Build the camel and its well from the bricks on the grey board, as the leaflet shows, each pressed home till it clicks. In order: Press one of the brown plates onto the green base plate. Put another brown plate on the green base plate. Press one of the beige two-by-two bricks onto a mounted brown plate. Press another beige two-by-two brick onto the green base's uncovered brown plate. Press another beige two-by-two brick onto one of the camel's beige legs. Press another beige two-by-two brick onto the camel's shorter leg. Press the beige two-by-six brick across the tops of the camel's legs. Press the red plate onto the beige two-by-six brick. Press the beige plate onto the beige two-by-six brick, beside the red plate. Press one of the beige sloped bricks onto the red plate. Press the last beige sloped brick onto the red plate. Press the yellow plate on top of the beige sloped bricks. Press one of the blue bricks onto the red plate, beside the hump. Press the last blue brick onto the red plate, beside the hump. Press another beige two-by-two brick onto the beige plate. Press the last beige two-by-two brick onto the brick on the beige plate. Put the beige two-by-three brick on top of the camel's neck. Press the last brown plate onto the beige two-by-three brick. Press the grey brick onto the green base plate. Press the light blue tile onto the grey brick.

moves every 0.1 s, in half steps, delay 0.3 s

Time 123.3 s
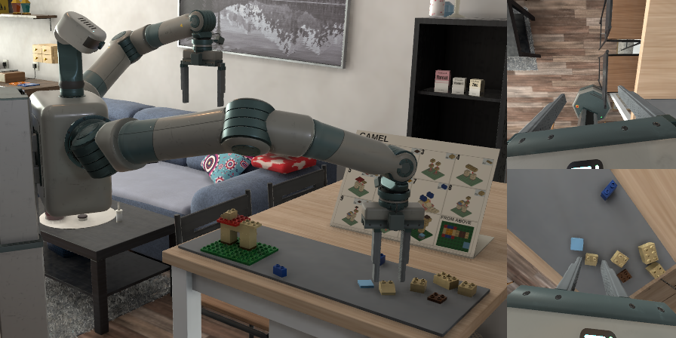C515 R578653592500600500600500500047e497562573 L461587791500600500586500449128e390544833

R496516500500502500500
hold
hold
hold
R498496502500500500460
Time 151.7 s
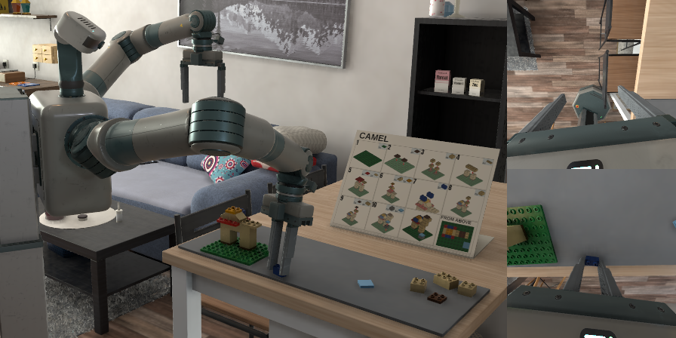C515 R516658614487598489565500424031e482558556 L461587791500600500586500449128e391544833

R490464510500494498500
R473442527500490500500
R450430552500488500500e503462520
R429428577500488500500e512450537
R416432592500488500500
R408438598500488502500
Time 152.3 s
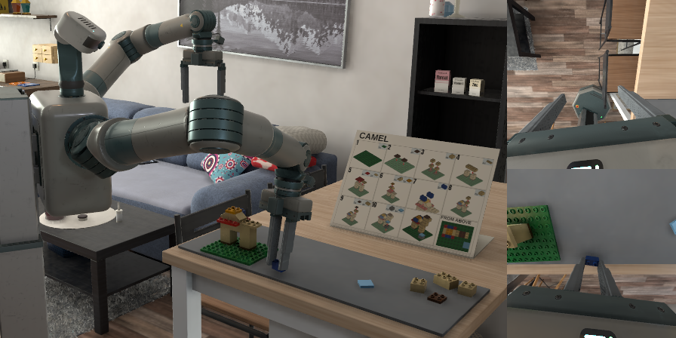C515 R515654616488599489567500426031e481557556 L461587791500600500586500449128e391544833

R406440600500488502500
R405444602502488502500
R405448604502488502500e524426597
R416466596502488502500e526440599
R434488583502486502500e530458595
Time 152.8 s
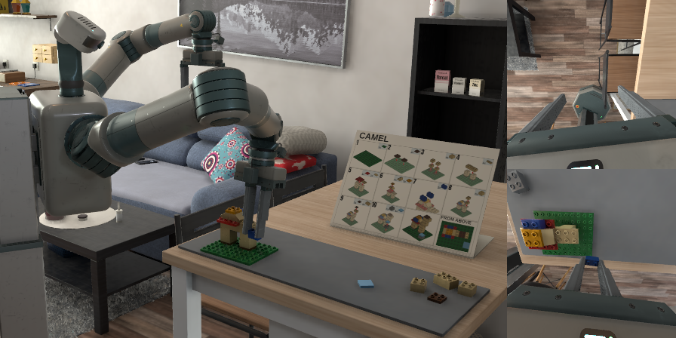C515 R499641633489599487574499432031e485544566 L461587791500600500586500449128e391544833

R457508560e529478575
R476516535502494502500e524496547
R489516514
hold
hold
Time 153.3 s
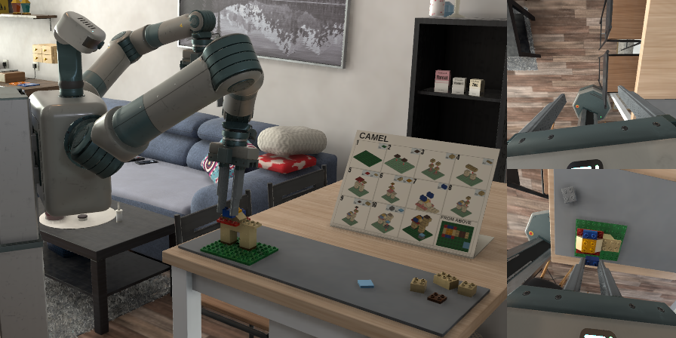C515 R484635652490598486579499439031e489531585 L460587791500600500586500449128e391544833

hold
hold
hold
R502502502
R504504504
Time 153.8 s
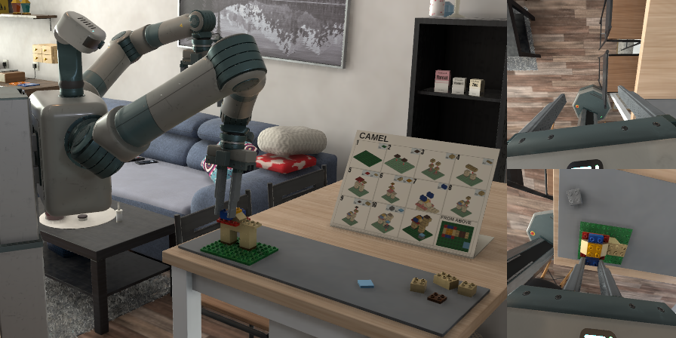C515 R483637654490599486580500440031e491532587 L460587791500600500586500449128e391544833

R504504506
R502504504
R502504502
R500504500
R500506500
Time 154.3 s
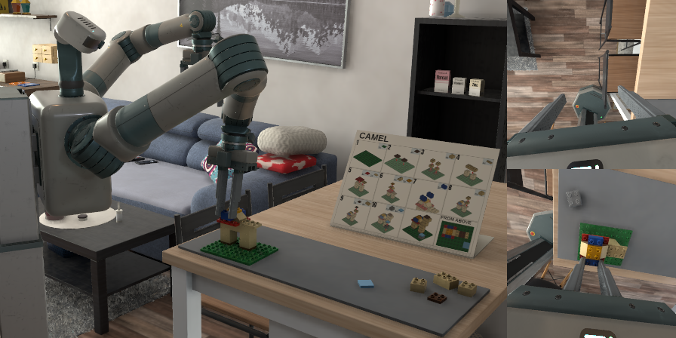C515 R484638654489598486580500440031e492532588 L460587791500600500586500449128e391544833

R498510500
R498514498
R498516498
R498516496
hold
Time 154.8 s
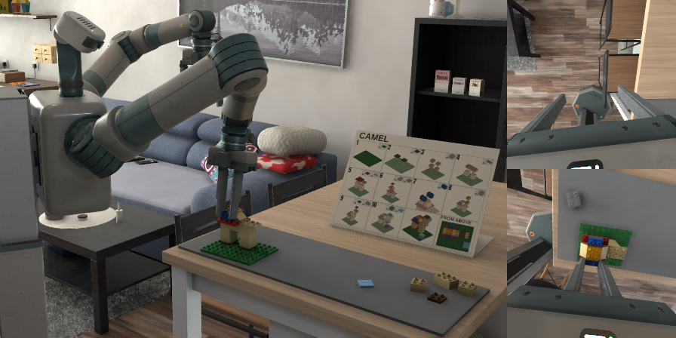C515 R484638655490598486580499440031e492532589 L460587791500600500586500449128e391544833

R500512498
R500508500
hold
hold
hold
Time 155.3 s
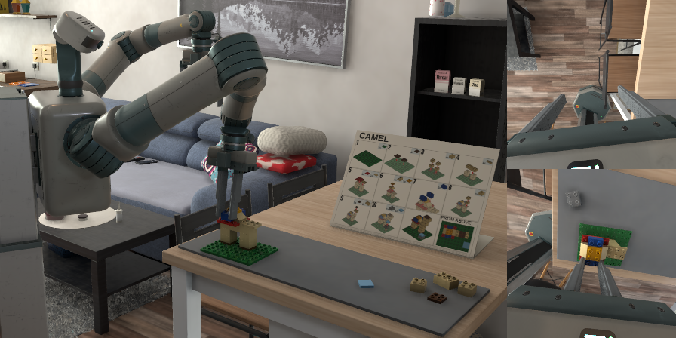C515 R484638655490599486580499440031e492532589 L460587791500600499586500449128e391544833

hold
hold
hold
hold
R498504498
R498508498
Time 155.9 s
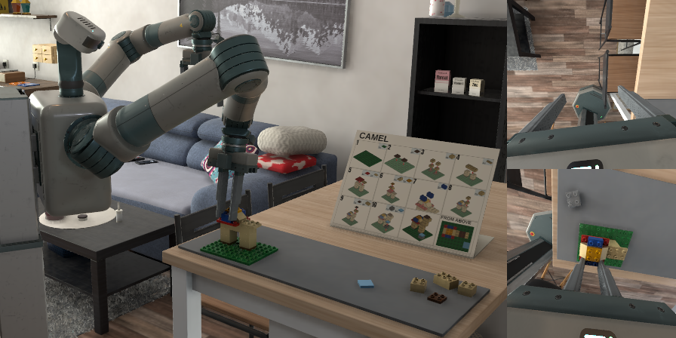C515 R484639655489598486580500440031e493532589 L460587791500600500586500449128e391544833

R498512496
R498514496
R498512496
R498506498
R500502498
R500500500
hold
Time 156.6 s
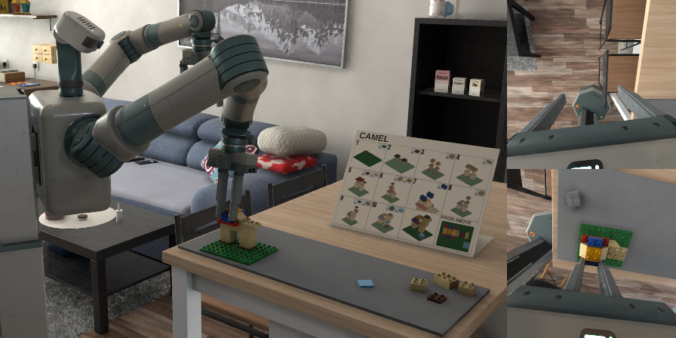C515 R484639655490599487580500440031e493533589 L460587791500600500586500449128e391544833

hold
hold
R498500500500500500516
hold
hold
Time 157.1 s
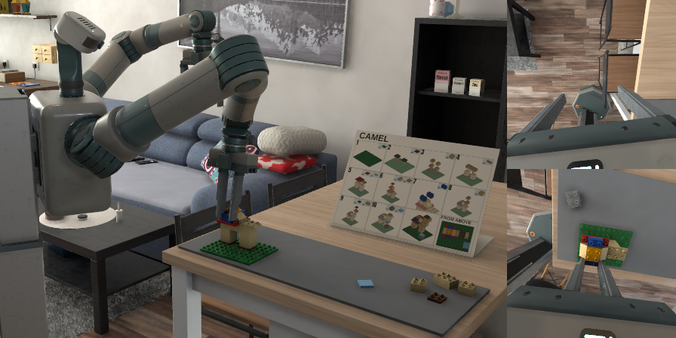C515 R484639655489598486580500440031e493532589 L460587791500600500586500449128e391544833

R498498498
R498494496500496498500
R496476492498484500500
R495452488498470500500
R501418480498460500500
